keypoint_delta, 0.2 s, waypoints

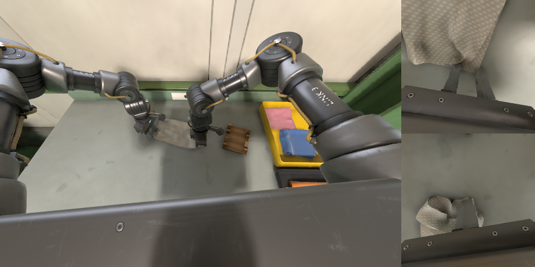R 0 591 312, 0 100 0, 4 0 -100, 0. L -251 588 373, 0 100 0, -28 0 -96, 30. Base. Head -5 58. Camera 605, 0 85 53, 100 0 0

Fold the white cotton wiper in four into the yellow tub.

R500497500500499515501499485 L499495500 E500500
